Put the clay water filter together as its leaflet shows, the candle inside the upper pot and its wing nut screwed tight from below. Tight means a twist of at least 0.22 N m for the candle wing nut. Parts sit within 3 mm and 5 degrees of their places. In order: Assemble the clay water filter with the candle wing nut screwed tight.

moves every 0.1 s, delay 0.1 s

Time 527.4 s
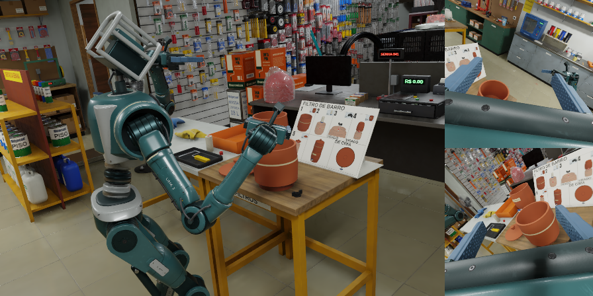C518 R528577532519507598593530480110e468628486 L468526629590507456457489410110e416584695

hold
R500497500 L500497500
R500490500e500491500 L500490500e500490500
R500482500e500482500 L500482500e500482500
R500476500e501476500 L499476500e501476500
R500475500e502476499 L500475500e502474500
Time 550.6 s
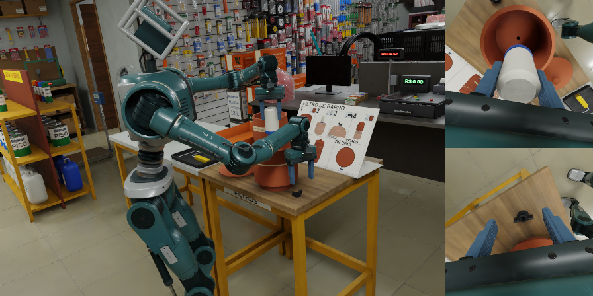C518 R558644565500600500408500461072e502596514 L538591604500600500405500530053e507557669

L501511498e500500500
L503524496e499502502
L502539498e498510503
L501549499
L500556500499500500500
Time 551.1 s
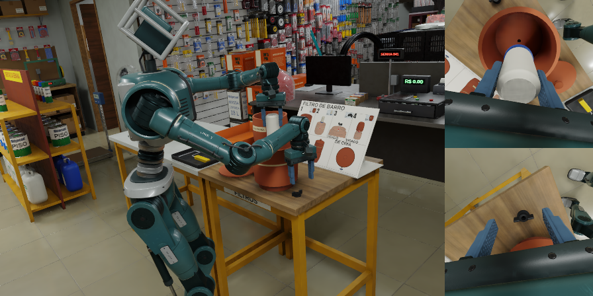C518 R558644565500600500408500461072e502596514 L539603603500600500405500530053e506562670

L500555500
L500550500
L500543500
L500528500
L499516500
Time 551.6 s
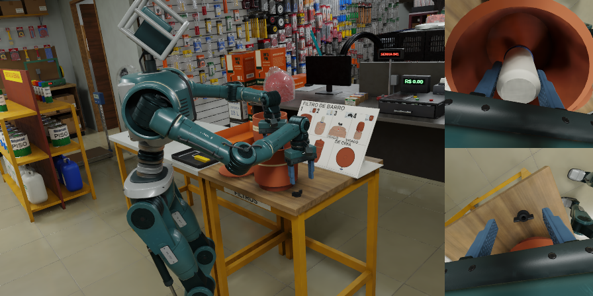C518 R558643565500600500408500461072e502596514 L539629603500600499405500530053e504573670

hold
L500501500
hold
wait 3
L500498500
hold
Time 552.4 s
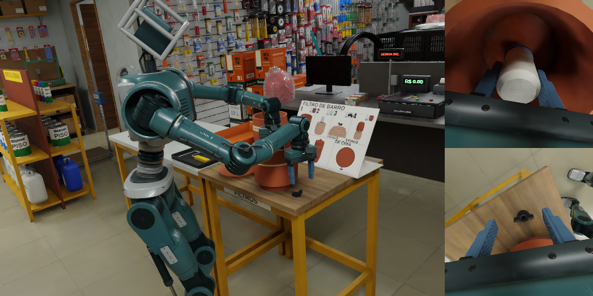C518 R558643565500600500408500461072e502596514 L539631603500600499405500530053e504574670

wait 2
L499500500
L499502500
L499505500
L499507500
L499509499
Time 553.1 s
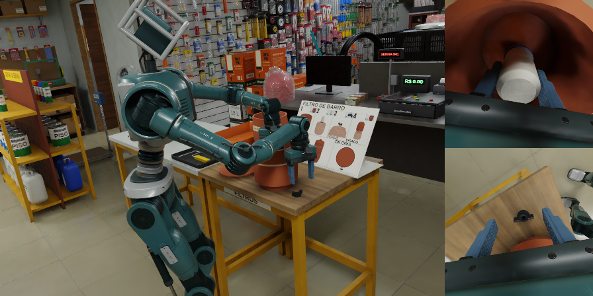C518 R558643565500600500408500461072e502596514 L538633603500600499405500530053e504574670

L500509499
L500510500
L500509500
L500507500
L500505500
